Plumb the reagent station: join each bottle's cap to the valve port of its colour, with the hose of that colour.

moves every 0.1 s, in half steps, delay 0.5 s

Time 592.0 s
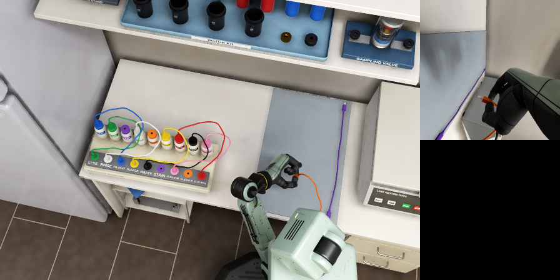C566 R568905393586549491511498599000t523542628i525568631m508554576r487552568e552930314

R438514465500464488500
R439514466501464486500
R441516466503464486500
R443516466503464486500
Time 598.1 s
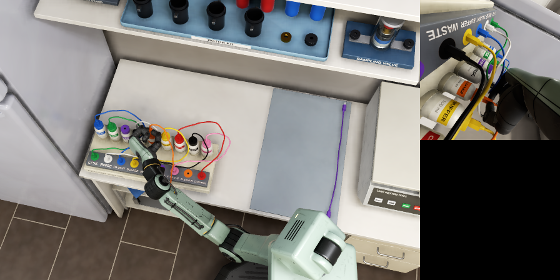C566 R437903443533520592406495535000t522543628i524568632m508554576r487552568e514918336

hold
hold
hold
hold
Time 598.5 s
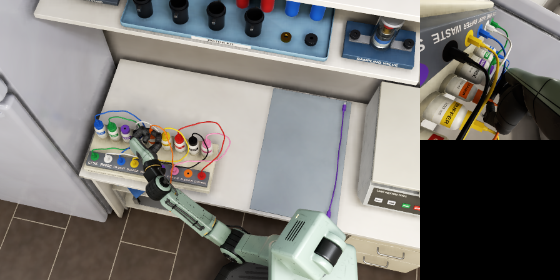C566 R437904443533520592406493535000t520543628i524568632m508554576r487552568e515919336

R506522503
R506526503498500500500
R505530505498500502500
R507536505
R507536505500502500500
hold
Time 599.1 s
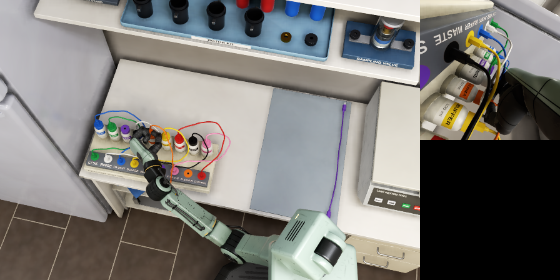C566 R437905443532520592406492534000t520543628i524568632m508554576r487552568e515919336

R505526505497500495500
R503518505497500493500
R503512505497500493500
R502506502497500493500
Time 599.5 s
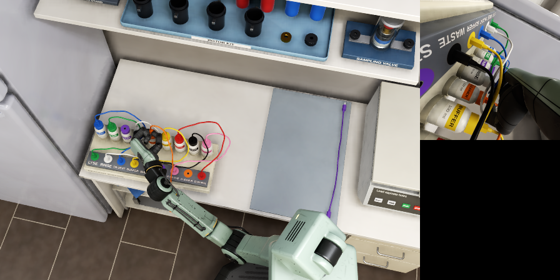C566 R437906443532521593407490534000t519544628i524569633m508554576r487552568e516919336

hold
R504506503
hold
hold
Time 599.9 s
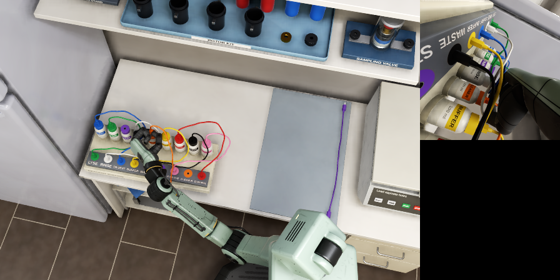C566 R437906443532521592407491534000t519544628i524568633m508554576r487552568e516919336

R500500500500500500500
hold
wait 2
R502502502t506525485i506473480
R502504502500500498500t505515491i504484488m500499505r500498504
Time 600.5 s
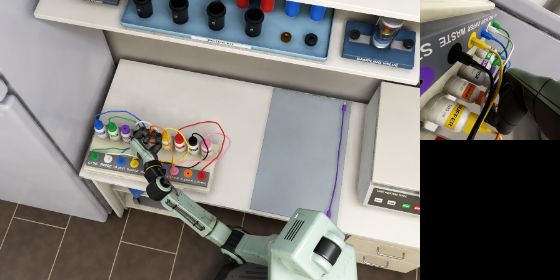C566 R437906443532521592406493534000t519543628i524568633m508554576r487552568e515919336

R504506503t503500499i500500496m500499510r500496508
Rt502493501i499508498m499500509r500498507
Rt503492502i499509499m500500504r500499507
Rt502492502i499508500m500500503r500500505
Rt501497500i499507500m500500503r500500504
Ri499507501
R495500503500502500500t499501500i499507502m500500502
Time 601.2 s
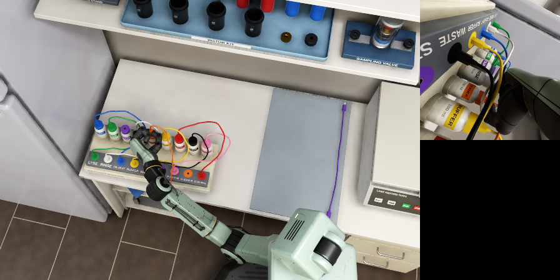C566 R437906443532520592406493534000t520543627i524570631m508553583r487549573e516919336

hold
R494498501i499507503
R493496496m500500501
R492494490
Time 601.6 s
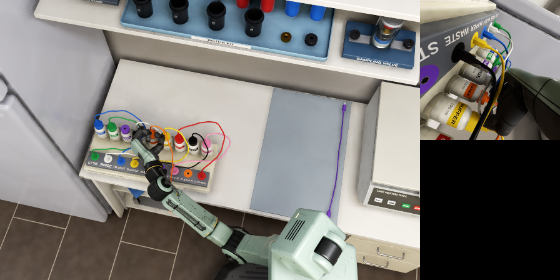C566 R438906443532520592406494534009t523535629i524575629m508553588r487548579e516919336

R490490478i499506502
R492488470
R494490470i500498500
R496494477i500495499
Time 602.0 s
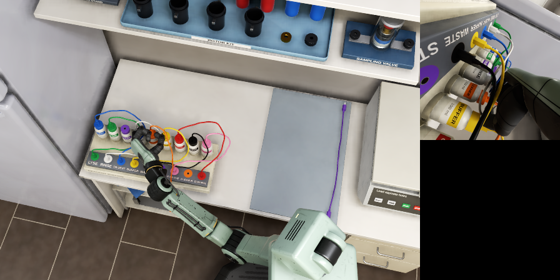C566 R437906442532521592406494534009t522536629i524576630m508553589r487549580e516919335

R496496487
hold
hold
hold
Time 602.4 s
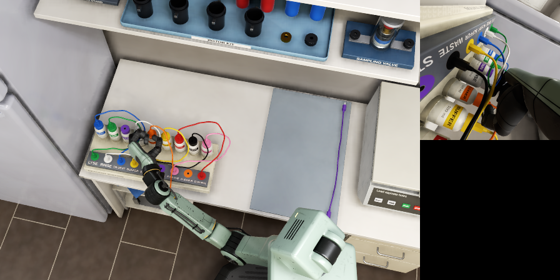C566 R436905437533520592406494535012t522536629i523582632m508553590r487549580e515920333

R500500492t500496500i500503500
R497498483t500492500i499507499
R493496472t500489500i499510500
R491494462t499489501i498510501
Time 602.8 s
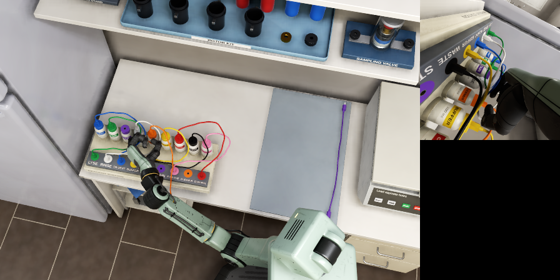C566 R435904435533520592406494535010t522536629i523577631m508553590r487549580e515920333

R488492438t498489507i498511507
R482488415t497491509i498509509
R479486398t497495508i498506508
R478486392t497498504i499501503
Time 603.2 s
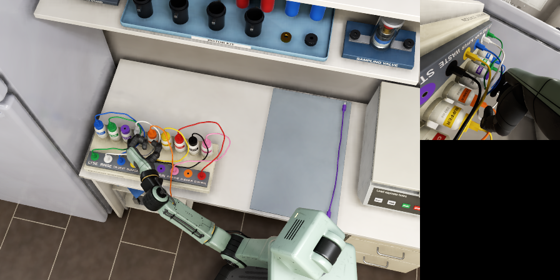C566 R435903432533520592406494535020t522529629i522584631m508553590r487549580e515920331

R480488406
R485490430t500499500
R493494464t502500499
R498498489
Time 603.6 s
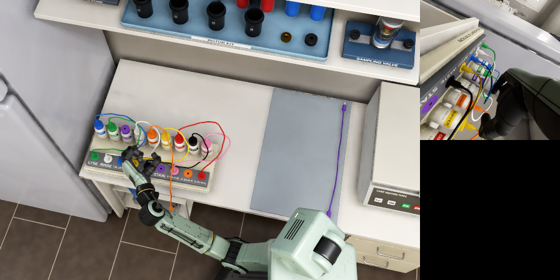C566 R431901414532520592406493534039t519517638i520597640m508553590r487549580e515921325

hold
Rt501500500
R502502498t501502497i500498497
R508510491496500499500t502505491i502495491
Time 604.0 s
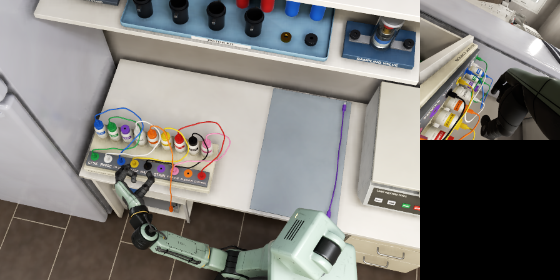C566 R428899399533520592406493535039t518516639i520596640m508553590r487549580e514921319

R514522482494498501500t502508491i502492491
R527542467489496502500t502509494i502491494
R540560453485496505500t500503501i500499500
R542572451483496505500t501509497i502491496m500500497r500500498
R541576455481496504500t500497499i500497499m499500500r500499500
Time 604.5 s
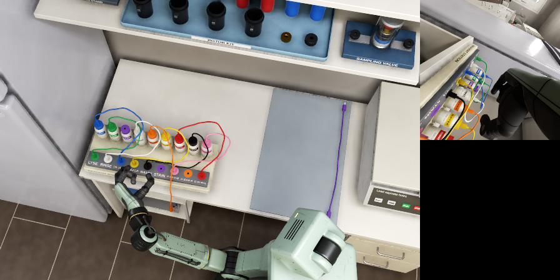C566 R428899398533521592406494535036t520518637i520594639m508553590r487549580e514922319

R535580466481496504500t501499499i501497500m500500501
R531580478483496505500t500500501r500500501
R527580485483496503500t501506499i501494498m500500499r500501499
R527580487483496503500t501516495i502484493m500499496r500500497
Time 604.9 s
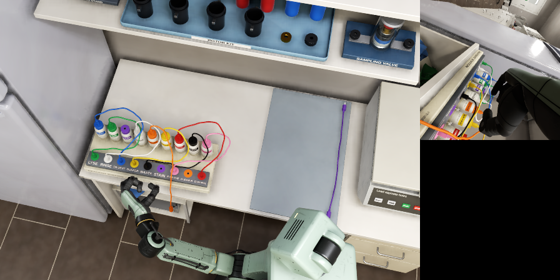C566 R435910390529530591406495532024t522526630i522587632m508553590r487549580e526926315

R525580487485496505500t500501500i499500500m500499500r500500501
R525580489485496505500i499507503m500500502
R525576489485498503500r500500502
R522570490485498503500
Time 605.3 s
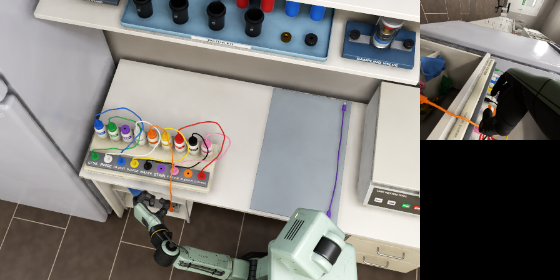C566 R442928383525543587405496530020t522528629i523583631m508553590r487548580e539929313

R516552491489496502500
R511530496493498503500
R507514497
hold
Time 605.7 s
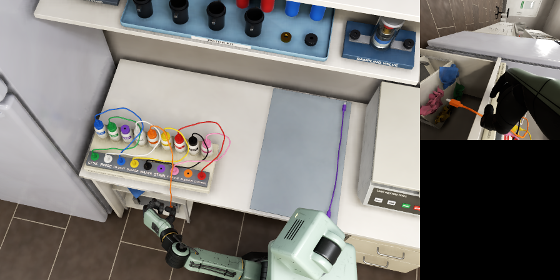C566 R447947380521553582404496528015t522532628i523581630m508552589r487548580e549930312

hold
hold
R497514504507498495500
R496528507516496491500
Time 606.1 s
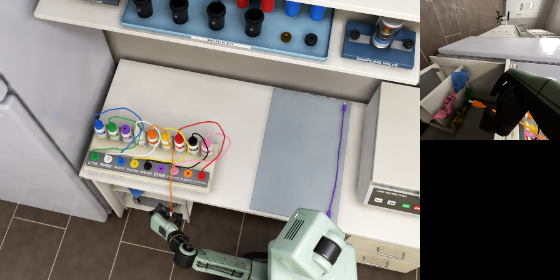C566 R451957379519559578404496526018t522531629i523583631m508552590r487548580e553930311

R498532512518494489500
R501528516514496491500
R504520521509498496500
R506510524
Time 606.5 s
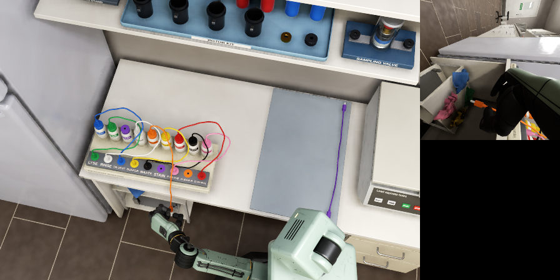C566 R450958379520558579403497526018t522531629i523583631m508552590r487548580e553930311

R506506522
R503504515
R502502509
hold
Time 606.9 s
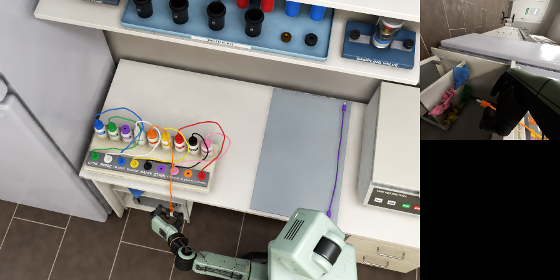C566 R450964383521547586403500523018t522531629i523583631m508552590r487548580e553930311

hold
hold
Rt500503500i500496500
Rt500505500i501495500
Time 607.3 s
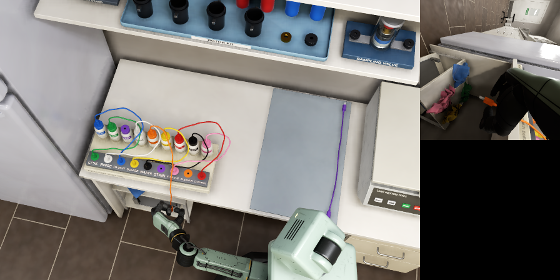C566 R451965386520547586403500523018t522531629i523583631m508552590r487548580e553930311

Ri501495500
Ri501495500
Ri500495500
Rt500501500i500495500
Rt500502500i500495500
Rt500503500i501495500
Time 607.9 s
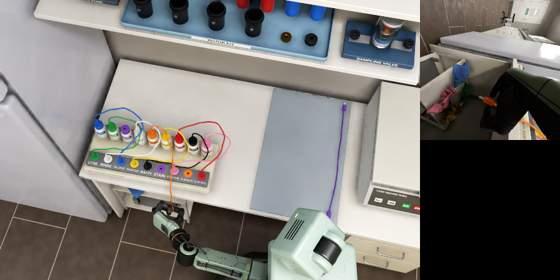C566 R451965386520547586403500523012t522535629i524578631m508552590r487548580e553930311

Rt500504500i501495500
Rt500499500i500499500
Rt501509496i502491495m500500498r500500498
Rt502519489i503483488m500499496r500500496
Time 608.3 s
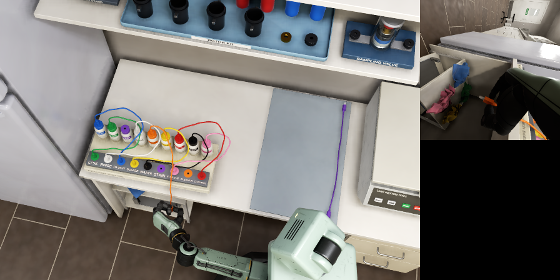C566 R451965386520547586403500523007t522537629i524572631m508552590r487548580e553930311

Rt504526485i505477484
Ri503480487m500500496r500500496
Rt505525486i503480489m500500496r500500497
Rt505526485m500500496r500500497
